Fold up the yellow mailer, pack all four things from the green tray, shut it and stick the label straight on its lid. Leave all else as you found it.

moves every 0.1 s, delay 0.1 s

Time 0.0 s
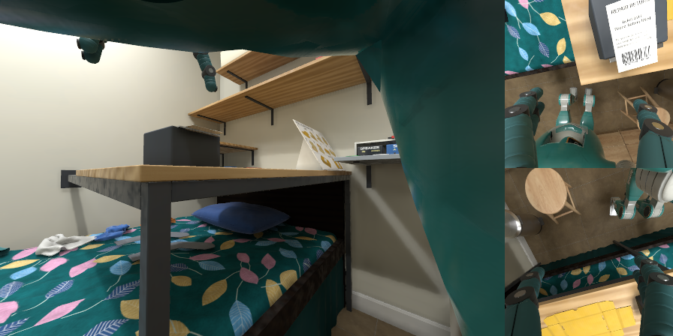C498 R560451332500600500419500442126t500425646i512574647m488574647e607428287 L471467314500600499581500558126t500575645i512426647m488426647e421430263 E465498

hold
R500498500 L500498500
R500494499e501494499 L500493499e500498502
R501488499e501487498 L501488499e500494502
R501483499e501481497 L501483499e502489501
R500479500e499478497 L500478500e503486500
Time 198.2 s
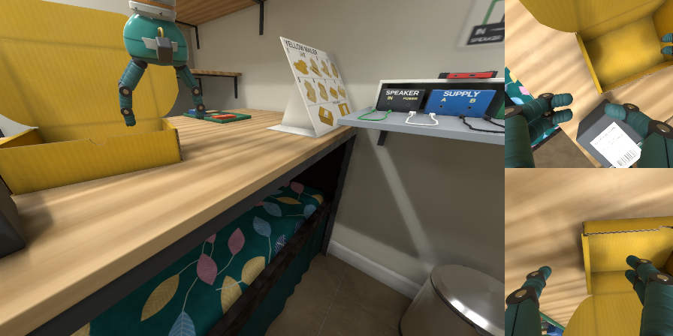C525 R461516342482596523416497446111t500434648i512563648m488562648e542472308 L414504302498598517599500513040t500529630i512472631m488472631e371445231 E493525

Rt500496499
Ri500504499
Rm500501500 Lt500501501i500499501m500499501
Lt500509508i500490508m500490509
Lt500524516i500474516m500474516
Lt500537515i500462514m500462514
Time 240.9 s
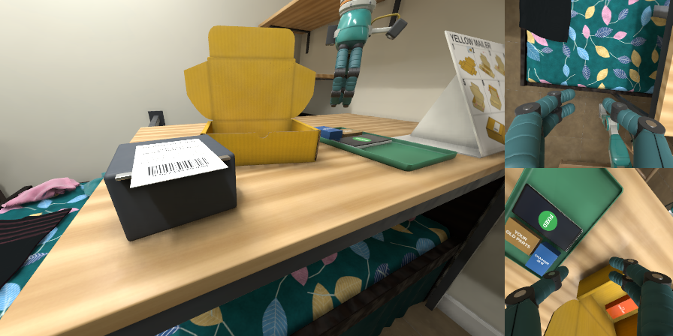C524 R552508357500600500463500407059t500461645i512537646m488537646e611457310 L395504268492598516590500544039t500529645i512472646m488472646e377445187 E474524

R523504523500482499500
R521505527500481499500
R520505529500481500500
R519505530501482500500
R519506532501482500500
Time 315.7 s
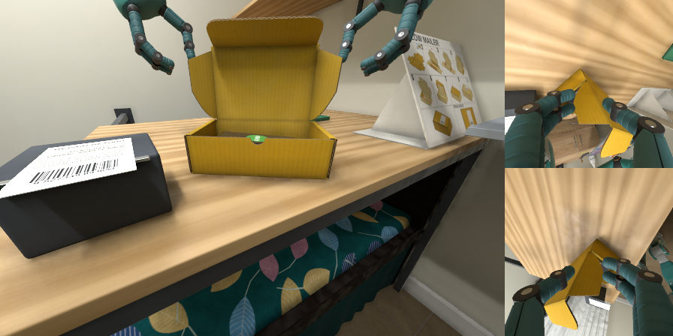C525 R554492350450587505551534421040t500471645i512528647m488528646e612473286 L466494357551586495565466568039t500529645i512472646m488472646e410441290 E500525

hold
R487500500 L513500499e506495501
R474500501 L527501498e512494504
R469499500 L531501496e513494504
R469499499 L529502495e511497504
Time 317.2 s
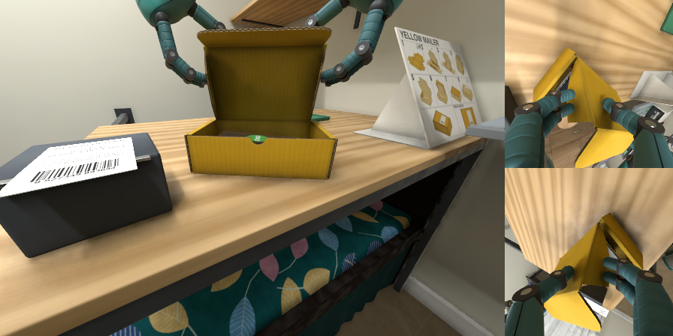C525 R531497336449584518558549435042t500470646i512528647m488528647e615479284 L485500341553584508570451552039t500529645i512472646m488471646e403436283 E500525

R497523482516493502500 L499522482515506495500m500502500e480505486
R498522484515493502500t500502500m500498500 L499521485514506495500e485504489
R499514491509496501500 L500513491509504497500e491504494
hold
Rt500502500
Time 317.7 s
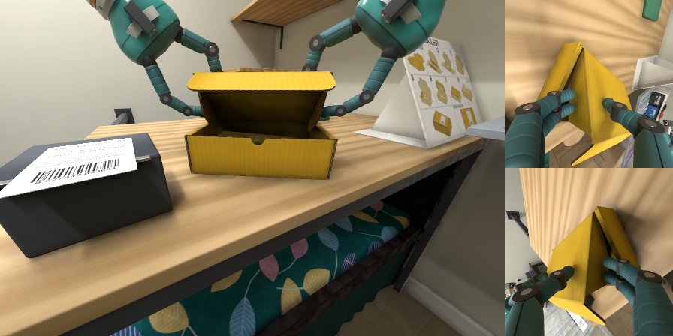C525 R530507327444576533562565456042t500470646i512528647m488529647e624487273 L484510333561576522570435531040t500529645i512472646m488472647e393439277 E500525

Rt500502500 Lt500501500
R500501500500499499500 L500500500500501501500m500503500
R501502498501496493500 L499501498502504506500
R502503496501492487500t500503499m500497499 L497502495504508512500
R503503496502490485500 L497502494505510514500
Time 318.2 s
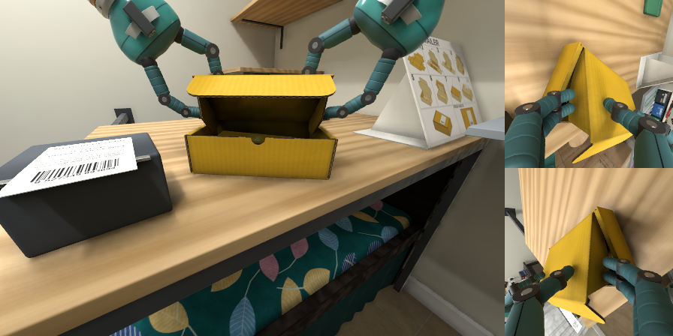C525 R530508327447578533566563459042t500470646i512528647m488529647e624486273 L484510332559578521573437527041t500530645i512472646m488472647e394438277 E500525

R503503496502489485500t500504499 L497502494505511515500
R503503496500489485500m500497500 L498503494504511515500t500498500
R502505496499489484500m500499500 L498505495503510515500m500500499
R501507496499489484500m500501500 L498507496501510516500m500499500
R500508496498489485500m500502500 L499509497501511516500m500498500
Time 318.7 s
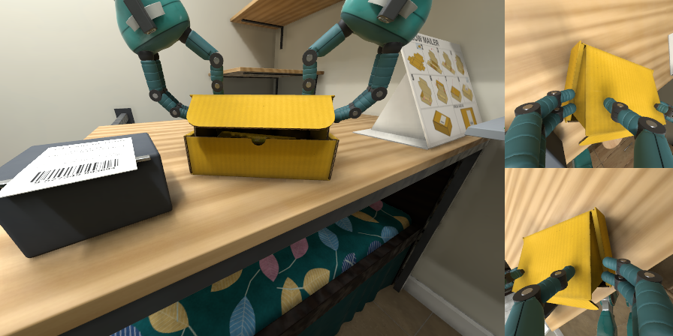C525 R532510324467591524590538478039t500471645i512528647m488526646e617481281 L482512329537591518592461503040t500530646i512472646m488474646e401432279 E500525

R499513497499489485500 L500514496502511515500e525492511
R499515497500490486500t500501500 L500515496502510513500t500498500
R499500501500494492500t500499500 L501501500501506508500
R500482507t500498500 L501484506501502503500t500498500
R501475511 L501475511t500498500
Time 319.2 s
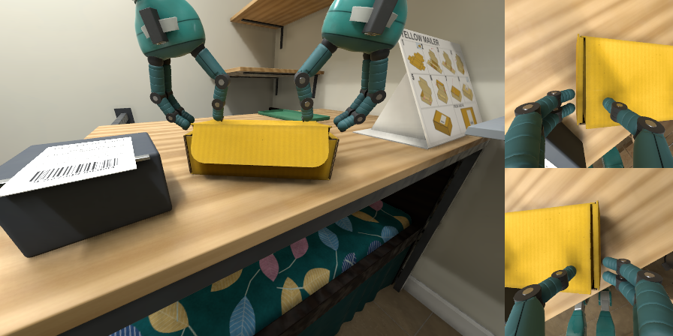C525 R533513324484597519598517493038t500473645i512528647m488528646e609478288 L482515328520597515598482487039t500529646i512472646m488472647e411428284 E500525

R501476513 L501476513
R501478516 L502478516
R502479520 L502479519t500501500
R503479523 L503479523
R502481524 L503481524
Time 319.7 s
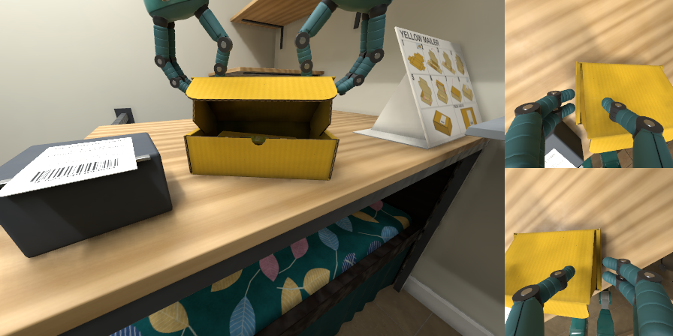C525 R533500333484597519598517493040t500471645i512528647m488528646e606472291 L482503337520597516598482487038t500528646i512472646m488472647e413426284 E500525

R501489515 L502489515t500501500
R501497505 L500497505
L500499500500500500500
hold
R499498499501499500500t500495500i500504499m500505500 L501501502500501500500
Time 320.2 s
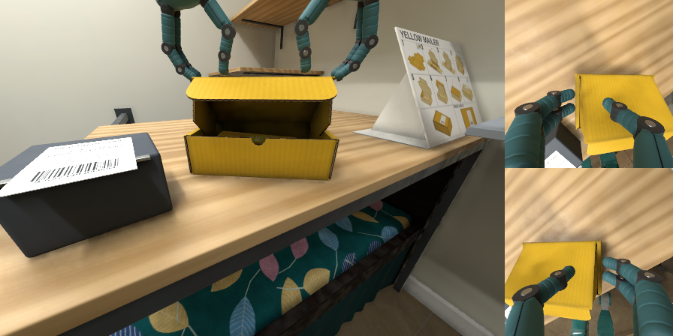C525 R534496338484597519598517493040t500471645i512528647m488528646e603469293 L483498342520597515598482487039t500529646i512472646m488472647e415427286 E500525

R497486494502496499500t500492500i500507499m500508500 L504504513497504498500e509508509
R495474490503492499500i500507500e500480499 L508507525493507496500e518518518
R494479490504488499500e503480497 L511514532491509496500
R493491492504486498500e502489498 L512521534491510495500
R491499493504484498500e500497500 L515527531491510495500
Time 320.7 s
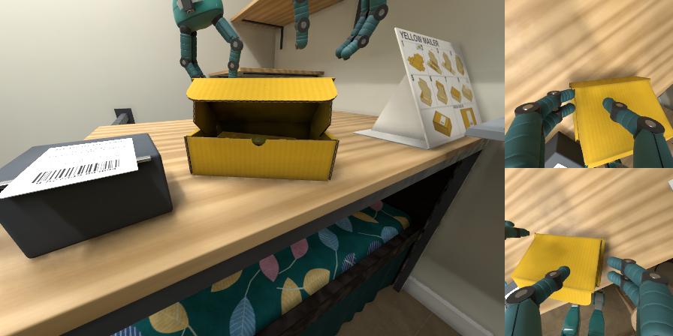C525 R532488334483596522598516508055t500464645i512535647m488535646e603463292 L487503353526597502594475478040t500529646i512472646m488472647e423435293 E500525

R490499493505483499500 L517529526493508496500
R491500493506483499500 L519532514496505498500
R492500493506483499500 L521530502
R491501493505483498500 L522531497
R490501493505483498500 L522531496
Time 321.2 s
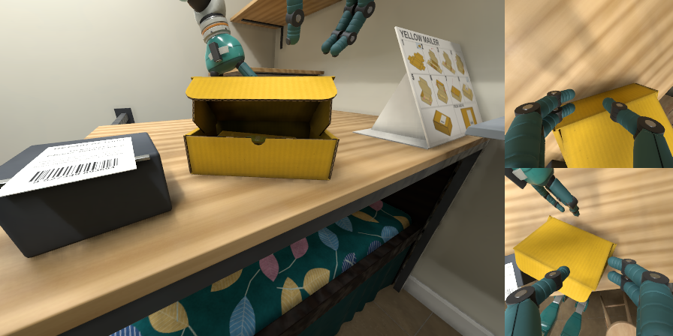C525 R526488330479594525591510540055t500463645i512535647m488535646e603462292 L498520361530595490590468471040t500529646i512472646m488472647e442454302 E500525

R490501493506483499500 L515522497
R491501494506483499500 L505508499
R491500494505483498500
R491500493505483498500
R491501493506483499500
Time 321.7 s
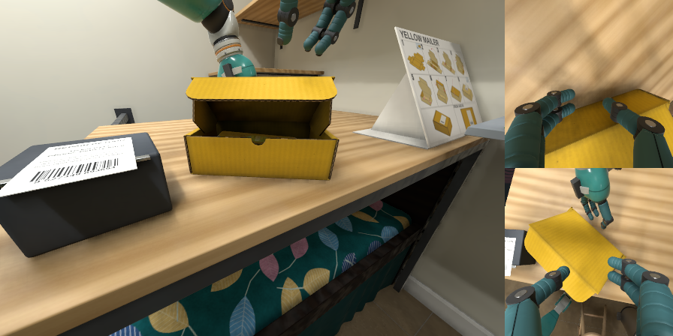C525 R521488327473592527573501568055t500463645i512535647m488535646e603464293 L503527360530595490590468471040t500529646i512472646m488472647e446459303 E500525

R491501494506484499500
R491500494505484499500
R491500493505483498500
R491501493506483498500
R491501494506483499500
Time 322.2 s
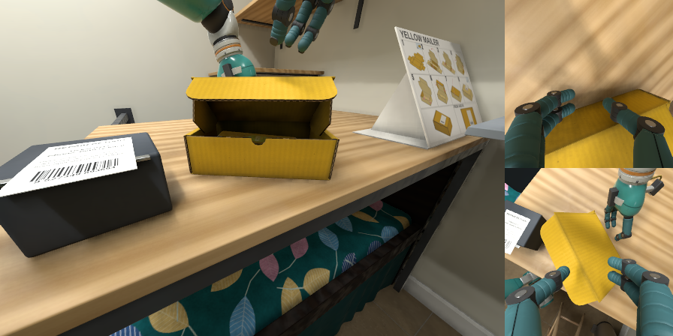C525 R516488323467590528547490588055t500463645i512535647m488535646e602465293 L503527360530595490590468471040t500529646i512472646m488472647e446459303 E500525

R491501494505483499500
R491501494505483498500
R491500494506483498500
R491500493506484499500
R494500495503489499500
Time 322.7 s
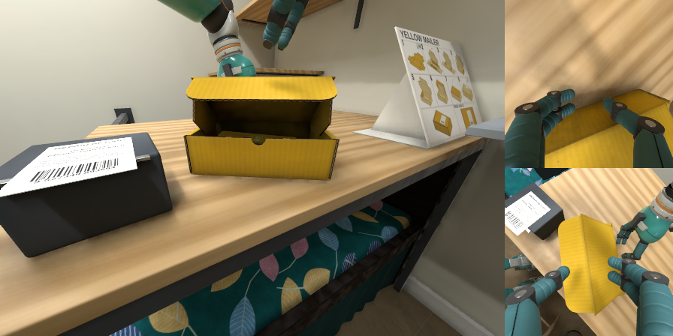C525 R511489320461588526516479596055t500463645i512535647m488535646e601467294 L503527360530595491590468471040t500529646i512472646m488472647e446459303 E500525

hold
hold
R499517500 L500503497
R498532499499500500500 L500505493
R498531501497500501500 L499506492
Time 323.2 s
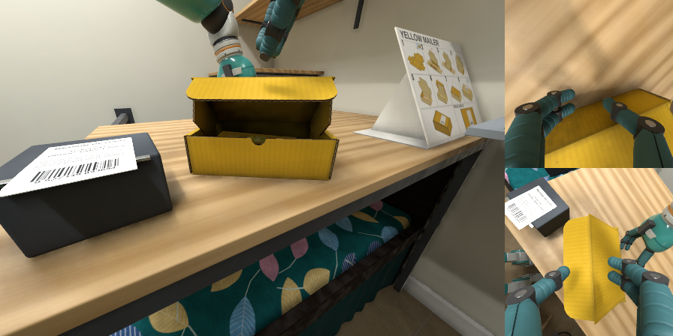C525 R509494319460588524510478597055t500463645i512535647m488535646e601469294 L503528359530595491590468471040t500529646i512472646m488472647e445459303 E500525

R500522505 L500505492
R501517505505500499500
R500514504512500498500 L500501498
R501513508513500499500
R502513513510500500500 L500500500
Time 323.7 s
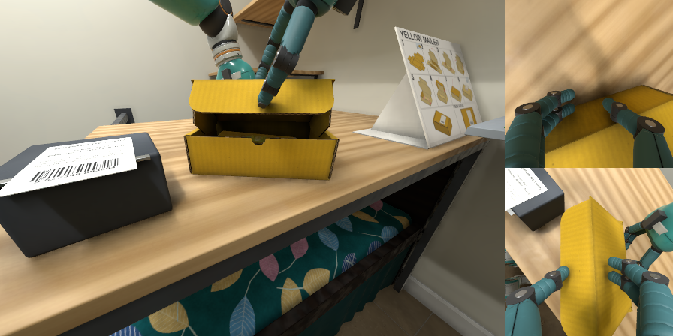C525 R509505321461586532509469595056t500463645i512535647m488535646e602476293 L503530356530595491590468471040t500529646i512472646m488472647e442458303 E500525

R502514515t500501501
R502514514500500500500
R501508509
R500503503t500503500
Rt500504500
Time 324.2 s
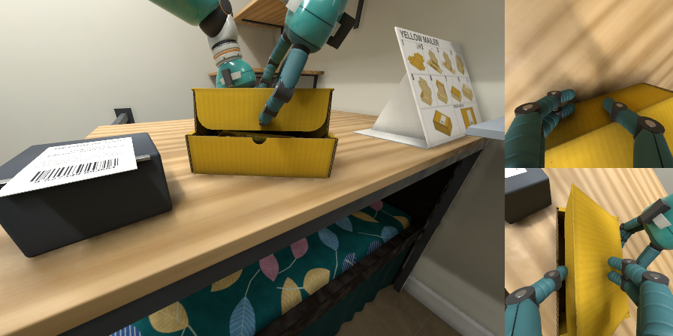C525 R510510327461584536509464593058t500461646i512535647m488535646e604480292 L503530356530595491591468472039t500529646i512472646m488472647e442458302 E500525

Rt500505500
R500501501
R500504501505500499500t500505499
R500508500509499499500
R500509498
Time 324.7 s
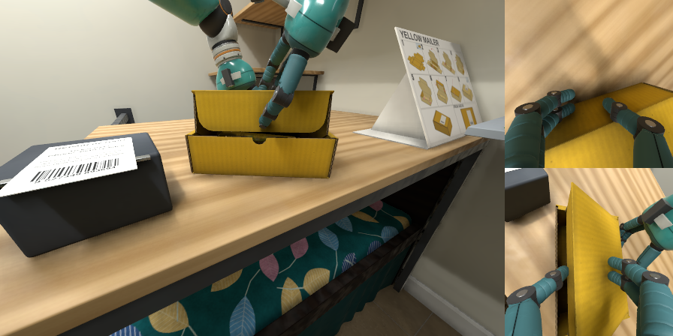C525 R510511327461583540508460591055t500463646i512535647m488535646e604480291 L503530356530595490591468472039t500529646i512472646m488472647e442458302 E500525

R501508498 Lt500501500
R501505498
Rm500499501
Rm500498501
Rt500502500m500497501
R500502501498500500500 Lt500496500i500504500m500504500
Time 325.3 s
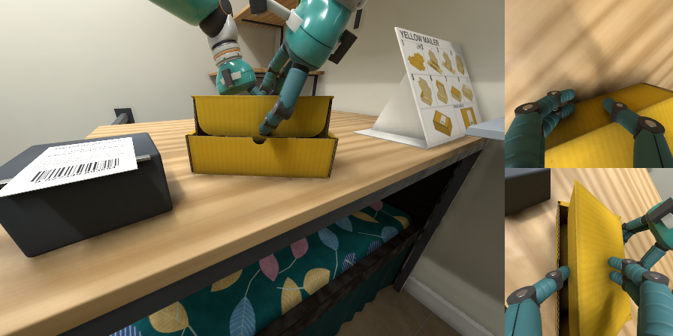C525 R510514326461581543508456590056t500464645i512535647m488538647e605482291 L503530356530595490591468472040t500529645i512472646m488472647e442458303 E500525

R500502500492500500500m500496500 Lt500495500i500505500m500505500
R500501499486500500500 Lt500495500m500505500
R500500496483501497500m500494500 Lt500495500i500505500m500505500
R499498493482501495500 L499499501t500495500i500504500m500505500
R499497490481501494500i500499500m500496499 L497491507t500495500i500504500m500505500
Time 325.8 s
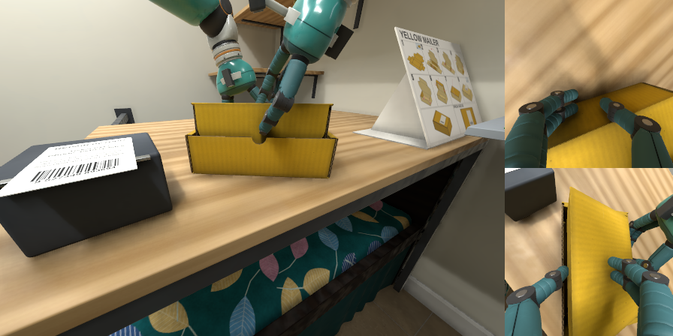C525 R510513325462588529507471595058t500463646i512535647m488541647e602480292 L503530356530595490591468472029t500524646i512477646m488477647e442458303 E500525

R499497489482501494500t500506499i500495500m500493499 L494481512500499499500t500495500i500504500m500505500
R498497489482500494500t500498500i500501500 L487476512t500495500i500504500m500505500
R498499489482499495500i500501500m500494500 L477473510t500495500i500504500m500505500
R498504490486499497500m500493500 L467470506t500495500i500504500m500505500
R499509492490498499500 L461469502501500500500t500495500i500504500m500505500
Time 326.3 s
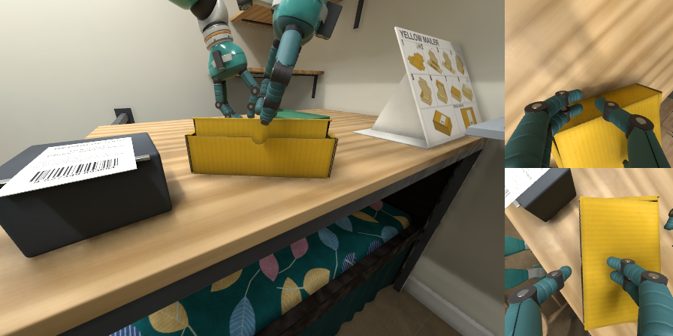C525 R509512319472596499507503600055t500465645i512534647m488539647e593477297 L497520361531595491590468472015t500516646i512483646m488485647e441455302 E500525

R500511495494499500500m500494500 L463472499502504500500t500495500i500504500m500505500e472481491
R500511497 L470477499504508498500t500495500i500505500m500505500e477484493
R500508498 L481485498506512497500t500495500i500505500m500505500
Rm500499500 L489491497507515497500t500495500i500505500m500505500
L494492498508517496500i500505500m500504500
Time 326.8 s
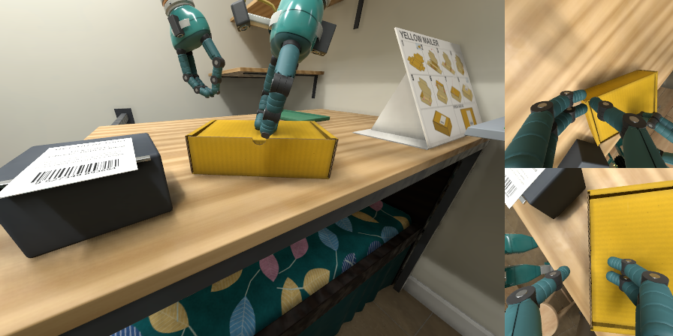C525 R509516317473596490506512599054t500464645i512535647m488533646e592479297 L479506361533594493586467461001t500509646i512489646m488492647e427447298 E500525

L495495498508517496500i500505500
Rm500501500 L494495498508516496500t500495497i500504498m500504498
L494494498508516496500t500483491i500512494m500514493
Rm500502501 L494494498508516496500t500474483i500519489m500521488
L495494497508517496500t500480488i500514492m500517491
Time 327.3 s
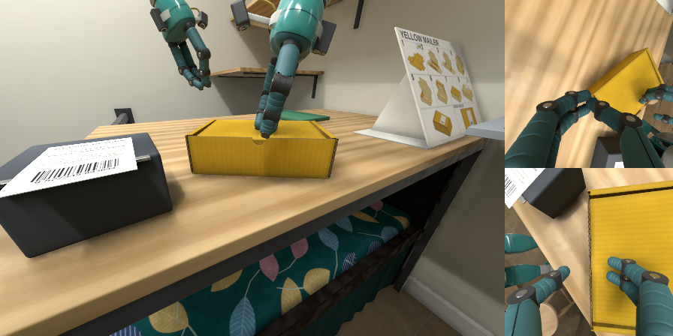C525 R509516317473596490505512599054t500464645i512535647m488533646e592479297 L476503360538592497566470431000t500503644i512496645m488496646e419446296 E500525

Rm500502501 L494494497508517496500t500488493i500509496m500511495
L494495498508516496500t500495497i500503499m500505498
Rm500503501 L494495498508516496500t500502500i500498501m500500501
L495494498508516496500t500502500i500497501m500499500
L495494498508516497500
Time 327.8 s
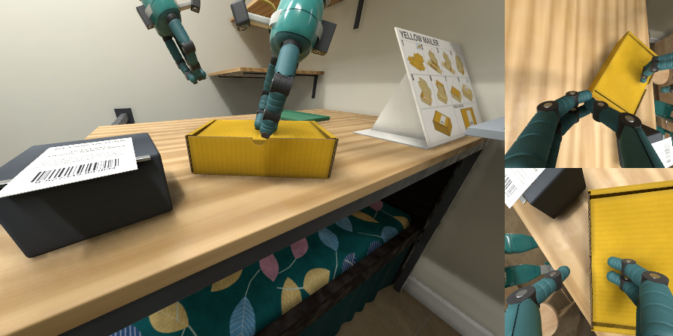C525 R509516317473596490506512599054t500464645i512535647m488534646e592479297 L473499358544590498538479410000t500503644i512496645m488497646e412448293 E500525

Rm500504501 L494494498508516497500
Rm500504502 L494495498507517496500e494501496
L495495498507516496500
Rm500505502 L497496499504509498500i500501500
L499500500501503499500
